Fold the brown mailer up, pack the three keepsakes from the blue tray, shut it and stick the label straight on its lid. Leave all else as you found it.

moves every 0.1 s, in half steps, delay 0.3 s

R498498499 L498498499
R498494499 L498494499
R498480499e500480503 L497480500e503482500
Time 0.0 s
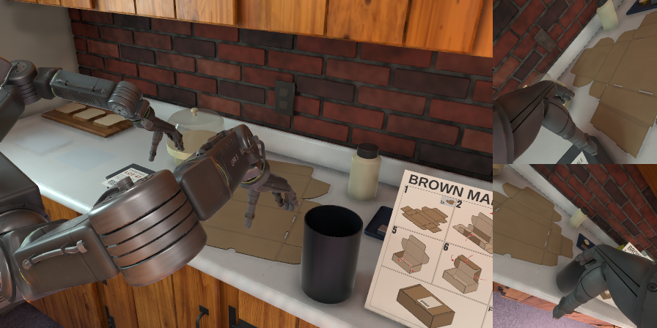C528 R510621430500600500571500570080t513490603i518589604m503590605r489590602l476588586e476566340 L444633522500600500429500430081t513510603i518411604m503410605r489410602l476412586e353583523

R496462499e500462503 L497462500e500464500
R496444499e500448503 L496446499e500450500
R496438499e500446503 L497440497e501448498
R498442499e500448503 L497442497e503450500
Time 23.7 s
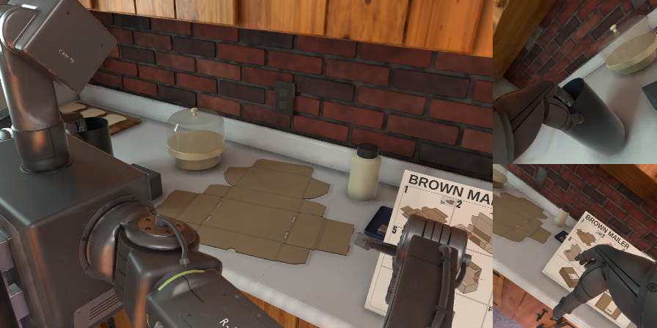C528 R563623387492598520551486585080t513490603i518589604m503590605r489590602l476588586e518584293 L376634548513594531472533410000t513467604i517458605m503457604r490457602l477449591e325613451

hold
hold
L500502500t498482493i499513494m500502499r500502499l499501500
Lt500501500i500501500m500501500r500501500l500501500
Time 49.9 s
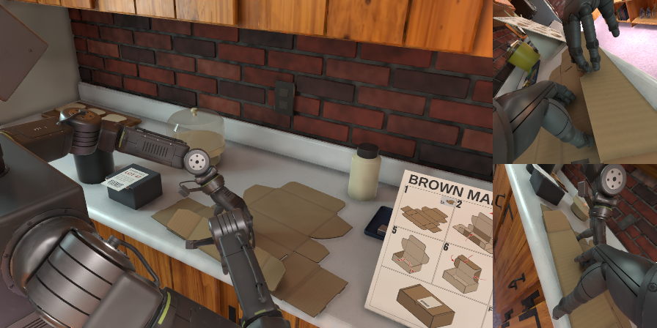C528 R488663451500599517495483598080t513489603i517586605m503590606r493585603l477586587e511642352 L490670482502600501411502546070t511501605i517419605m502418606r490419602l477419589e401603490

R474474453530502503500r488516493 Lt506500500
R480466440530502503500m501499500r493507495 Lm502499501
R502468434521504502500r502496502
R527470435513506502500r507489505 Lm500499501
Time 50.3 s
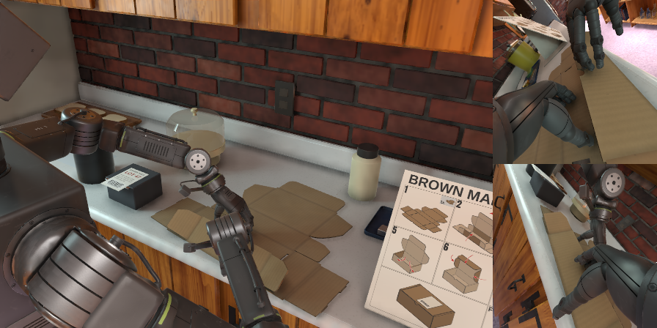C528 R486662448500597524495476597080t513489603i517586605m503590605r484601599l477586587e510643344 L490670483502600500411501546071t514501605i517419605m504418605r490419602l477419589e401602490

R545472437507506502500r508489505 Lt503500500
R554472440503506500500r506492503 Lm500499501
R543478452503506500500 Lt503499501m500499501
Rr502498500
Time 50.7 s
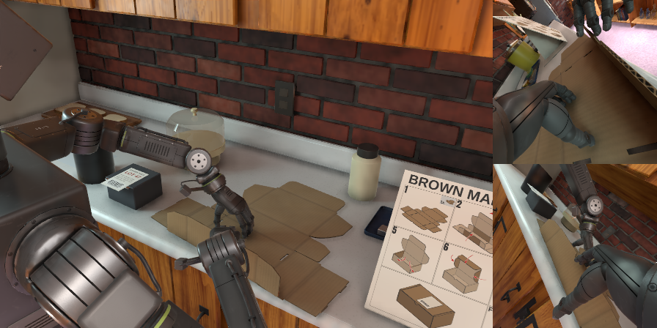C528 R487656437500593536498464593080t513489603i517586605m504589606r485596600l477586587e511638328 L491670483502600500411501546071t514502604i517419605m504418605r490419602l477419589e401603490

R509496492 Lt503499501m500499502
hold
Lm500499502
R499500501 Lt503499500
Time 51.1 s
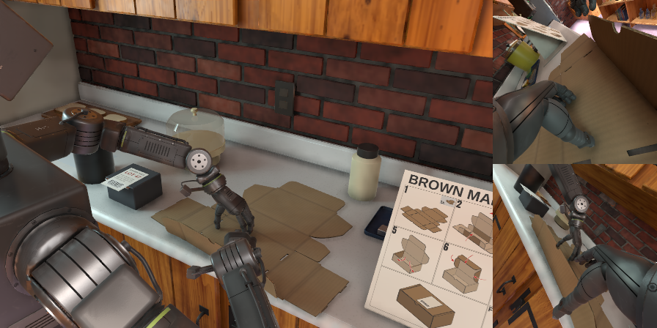C528 R494652430501592538501462592080t513490603i517586605m504590606r489590602l477587587e513631320 L491670483501600501411501546071t513502605i517419605m504419605r490419602l477419589e401603490

Lt501497501i500503501m500502501
Lt500491501i500506501m500503500
Lt500486501i500508501m500505500
Lt501483501i500508501
R500502506 Lt501482501i500509501m500506501
Lt501483501i500508501
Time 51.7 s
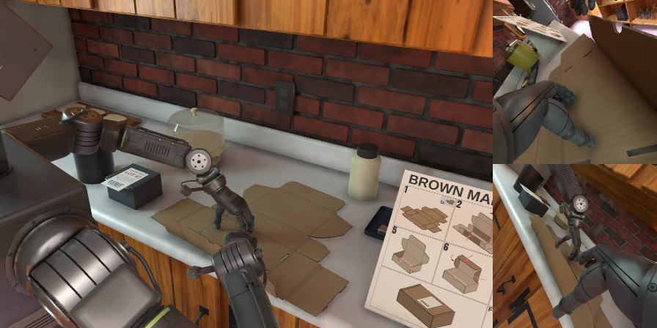C528 R494652430501593538501462593080t513490603i517586605m504590606r490590602l477587587e513631320 L491670482501600500411501546070t512502605i517421606m503419605r490419602l477419589e401603490

Lt501484501m501505501
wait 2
R535504500506514503500
R571508500512528508500
R589512503519538509500
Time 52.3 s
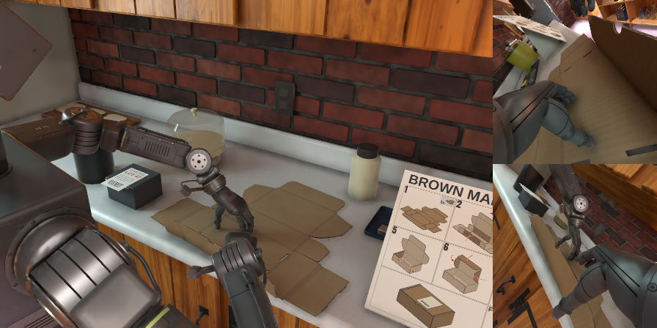C528 R494653430501593538501462593080t513490603i517586605m504590606r490590602l477587587e513632321 L490670482501600500411501546069t512502605i517421606m503419605r490419602l477419589e401603490

R580516511521542508500
R539528534520542504500
R503538551517542498500
R508528544512530495500
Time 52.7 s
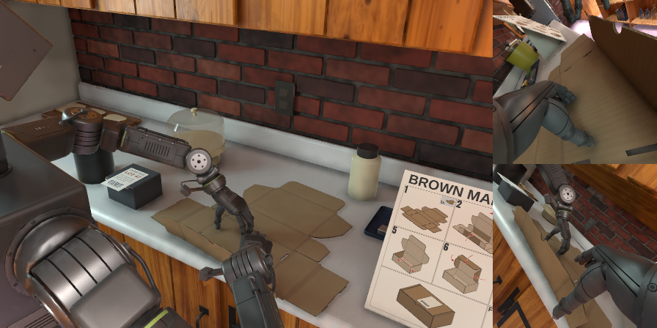C528 R504654430502590543515457589080t513490603i517586605m504590606r490590602l476587587e511632317 L490670482501600500411501546069t512501605i517421606m503419605r490419602l477419589e401603490

R537508526507518496500
R563494513500506500500
R570490515497502506500
R558492539488498514500
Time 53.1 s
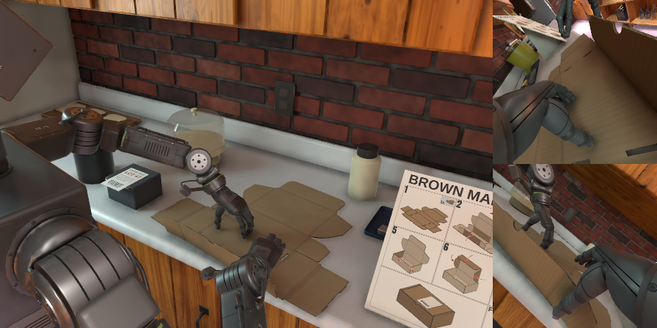C528 R510659437514585551536448577080t513490603i517586605m504590606r490590602l476587587e499648324 L490670483501600500411501546069t512501605i517421606m503418605r490419602l477419589e401602490

R537500567482494522500
R509506584475494526500
R489512586472494526500t499503501
R468516575467498520500
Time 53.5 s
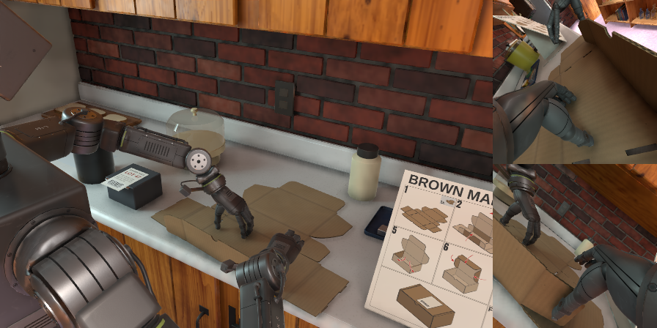C528 R521658442510587548539452579080t514487603i517586605m504590606r490590602l476587587e507643331 L490670482501600500411501546069t512501605i517421606m503419605r490419602l477419589e401603490

R455520563463500512500t500504501
R443524547457502507500
R439524531456502502500t501503501e496490590
R443522514466502501500t502502501e501486561
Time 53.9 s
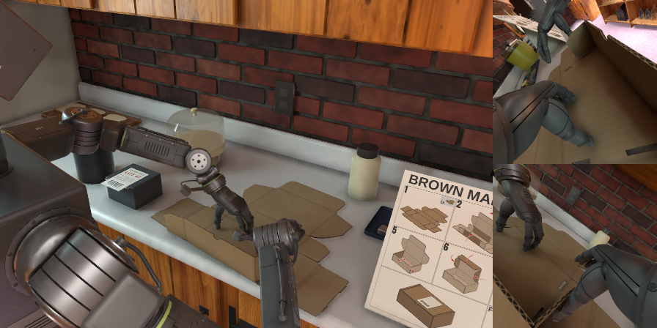C528 R518660455495595531542474587080t511488603i517586605m504590606r490590602l476587587e511642351 L490670483501600500411501546069t512501605i517421606m503419605r490419602l477419589e401602490

R450520502477502499500e508482533
R456518494489502499500t503500500e512482513
R461516490493500501500t503499500e514484503
R473510492496500501500e510490499
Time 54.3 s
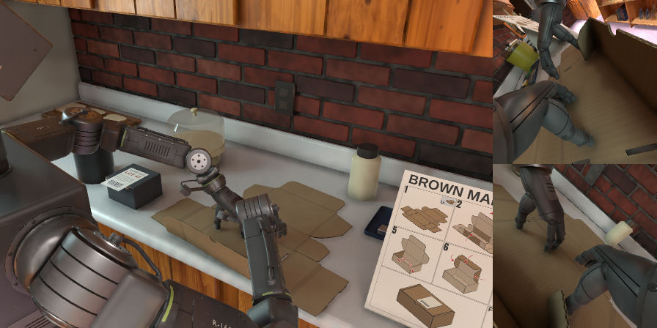C528 R509664460494599509543494590080t511491604i517587605m504590606r490590602l476587587e510641362 L490670483501600500411501546069t512501605i517421606m503419605r490419602l477419589e401602490

Rt502497499
hold
R504502502t503496499
R525490507503500500500t504496499e519478497
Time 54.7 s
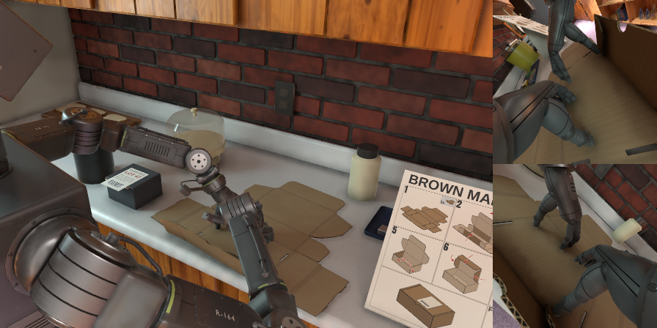C528 R502667458494600503544500590080t511493604i517587605m504590606r490590602l476587587e512638363 L490670483501600500411501546069t512501605i517421606m503419605r490419602l477419589e401603490

R549476512510500499500t504496499e529464490
R563462507521498500500t502497499
R562452500530494500500
R555442501527482500500t499499500
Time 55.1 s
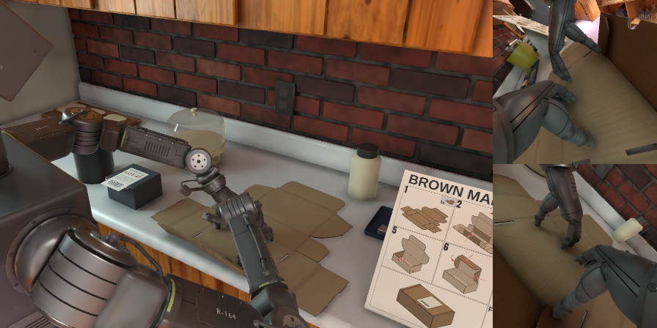C528 R504666458494600504543499590080t514490603i517587605m504590606r490590602l477587587e515635363 L490670483501600500411501546069t512501605i517421606m503419605r490419602l477419589e401602490

R549436509517472501500t498501500
R546432518508464500500
R540434520504464499500
R528452515504474499500t499500500
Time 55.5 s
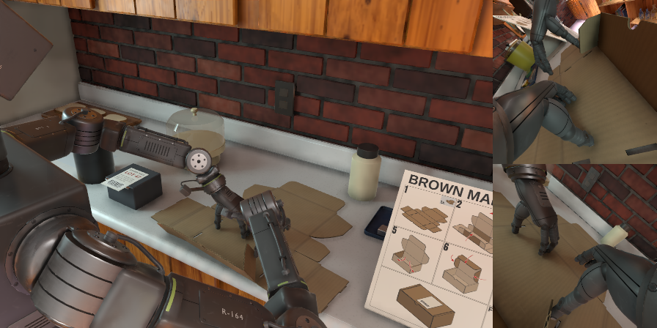C528 R514657459493598518537485592080t515488603i517587605m504590606r490590602l477587587e520630356 L490670482501600500411501546069t512501605i517421606m503419605r490419602l477419589e401602490

R515476508
hold
hold
hold
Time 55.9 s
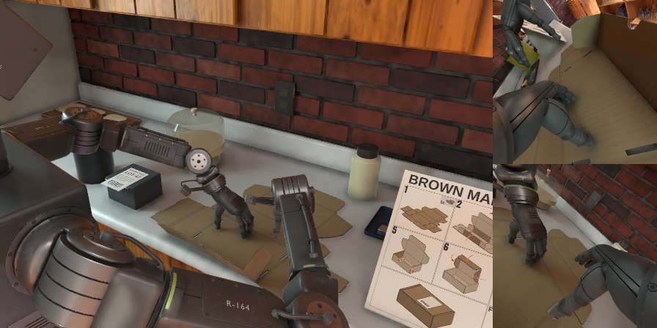C528 R521647462490597520519482597080t513489603i517587605m504590606r490590602l476587587e523624358 L490670483501600500411501546069t512501605i517421606m503419605r490419602l477419589e401602490

hold
hold
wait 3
Rm500499500
Ri499502499m500485499r500493501l500501500
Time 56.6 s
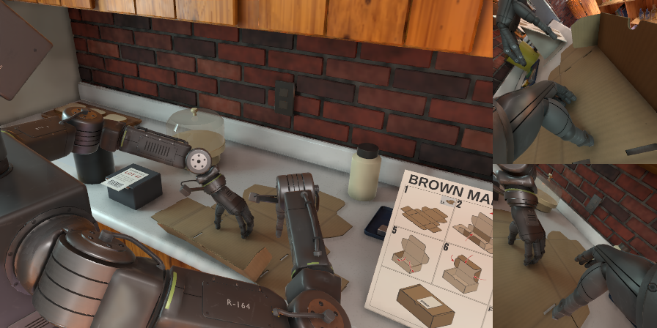C528 R521646462490597520519482597080t513489603i517587605m504590606r490590602l476587587e523624358 L490670483501600500411501546069t512501605i517421606m503419605r490419602l477419589e401602490

Ri497502499m500462488r500472498l501484505
Ri496502499m501452468r501450478l505457498
Rm501466462r502453458l506448476
Rm501484473r502474460l504465461
Rm501496489r501493477l501488469
Rm501498494l500500484
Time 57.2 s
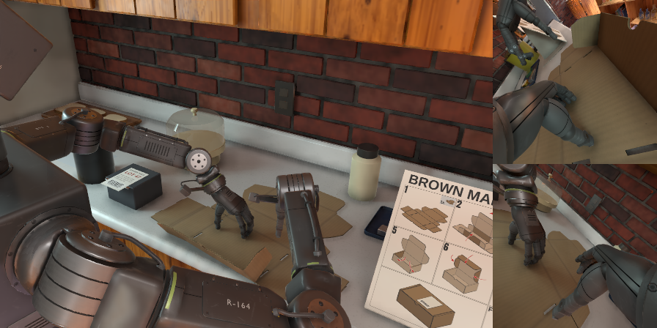C528 R521646462490597520519482597065t513489603i514588604m504544585r489548591l479556590e523624358 L490670483501600500411501546069t512501605i517421606m503419605r490419602l477419589e401602490

Rr500500498l501500497
R507506502499496499500t500509500i499495501m500500497r500501496l501500497
R520518504497488494500t500513497i499490499
R531528504496482493500t500516490i500489496r500500498
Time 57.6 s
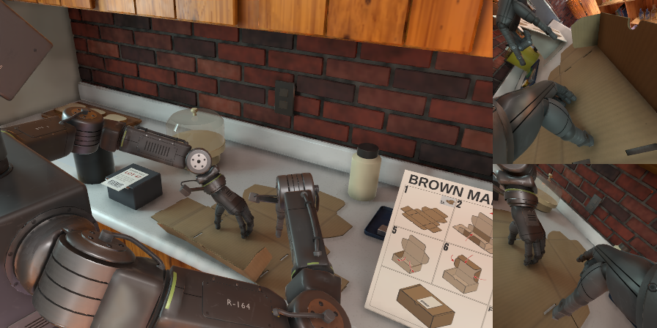C528 R521646462490597520519482597061t513489603i513589604m505536564r491533559l482533552e523624358 L490670483501600500411501546069t512501605i517421606m503419605r490419602l477419589e401602490

R538532503496478490500t500513488i500488489
R540534502496478490500t500508492i500490491
R538534503496478490500t500507500i501490498m500500499r500500499l500500499
R539534505496478490500t500499499i500501498m500500499
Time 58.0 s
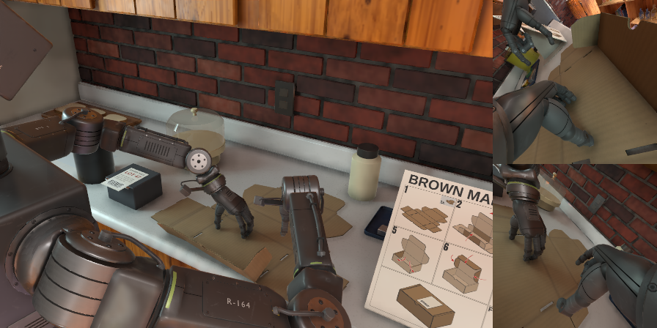C528 R525650463492598518511483598039t513505598i513577602m505536563r491534556l482533550e523623359 L490670483501600500411501546069t512501605i517421606m503419605r490419602l477419589e401602490

R539532505496476490500t500501498i500500498
R538534503496478490500t500510498i501489496m500500499r500500499l500500499
R538534503496478490500t500498499i500501498m500500501r500500501l500500501
R538534503498478489500t500502499i500498498m500500501r500500501l500500501
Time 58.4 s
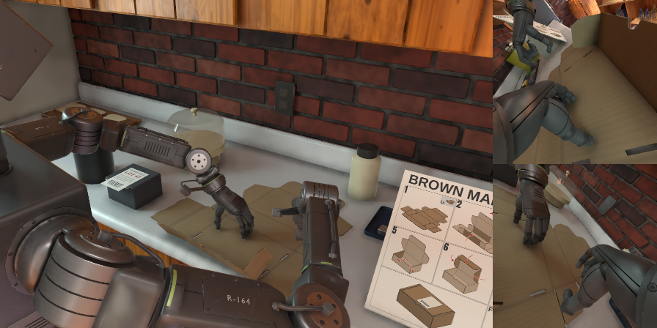C528 R532655463495599515496485599029t513511593i513569595m505536562r492534555l482533550e522623362 L490670483501600500411501546069t512501605i517421606m503419605r490419602l477419589e401602490

R538534503498478489500t500495498i499505498
R538534503496478490500t500498499
R538534503495478488500
R535534503496480490500i500501500
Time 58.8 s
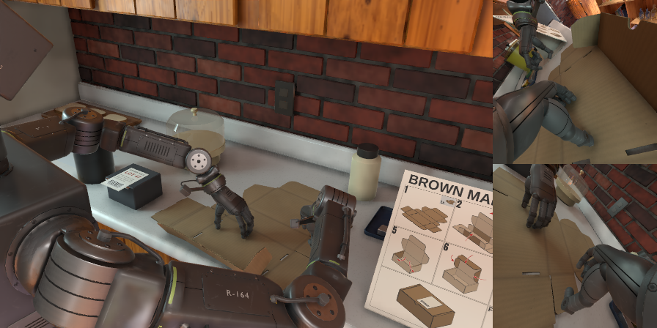C528 R539662463500599513481488597026t513513591i513566592m505536562r492534556l482533550e521623367 L490670483501600500411501546069t512501605i517421606m503419605r490419602l477419589e401602490

R527534503498482491500
R518532502497488494500
R507534502
R498528504
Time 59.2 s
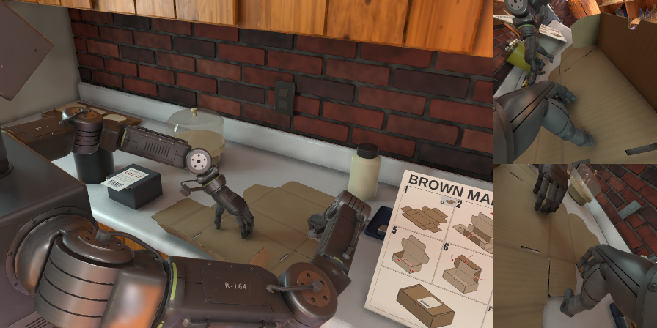C528 R546668463504599510467491594029t513511591i513568591m505536562r492534556l482533550e519622374 L490670483501600500411501546069t512501605i517421606m503419605r490419602l477419589e401602490

R493518507
R488508511
R485502513
R485492513
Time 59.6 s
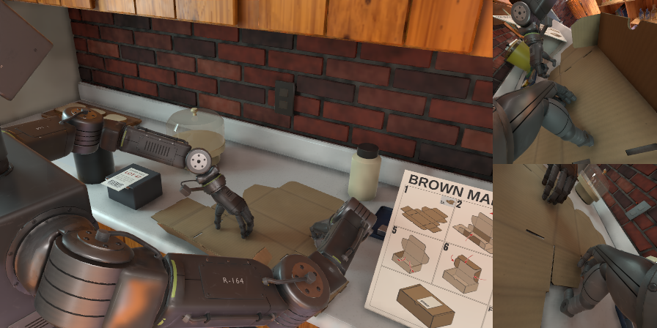C528 R547673464505599510464493593029t513511591i513568591m505536562r492534556l482533550e518623377 L490670483501600500411501546069t512501605i517421606m503419605r490419602l477419589e401602490

R490478512
R488464514
R485456516 Lt501487501i500505500
R476454522t503504498 Lt501489501m500503500
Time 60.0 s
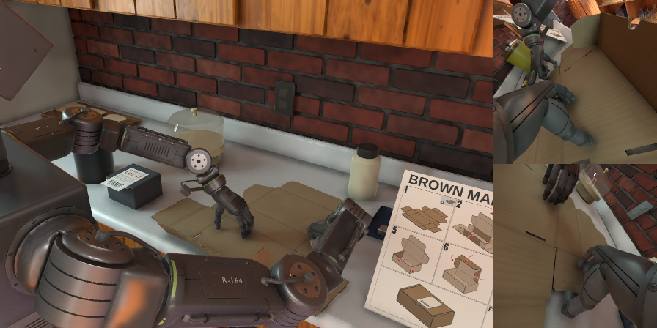C528 R545673465506599509464493593031t511509592i513568591m505536562r492534556l482533550e517623377 L491670482501600500411501546067t512501605i517422606m503420605r490419602l477419589e401602490

R467454530e505482506 Lt500491500i501503500
R459460538t504505498e501484513 Lt500493500i501501500m500501500
R448472544501500501500t505505498e495490518 Lt500495500i501500500
R443488550504500502500t506505498 Lt500496500i501499500m500499500
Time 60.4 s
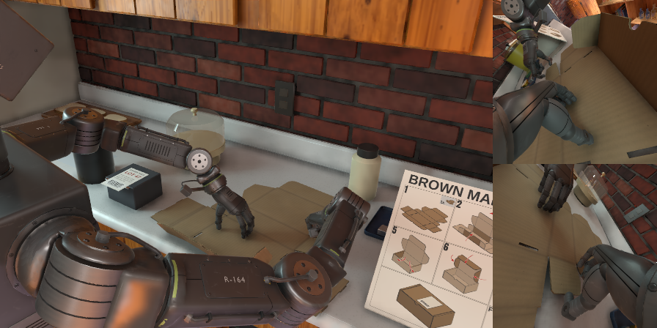C528 R544665467506599510464493593032t510508592i513568591m505536562r492534556l482533550e519620377 L491670482501600500411500546065t513500605i517424606m503422605r490419602l477419589e401602490

R440504552506500503500t506506498 Lt500497500i501498500
R441524554507500505500t507505498 Lt501498500
R448540553507500505500 Lt501499500i502498500
R457548545510500505500t504495501 Lt501501500
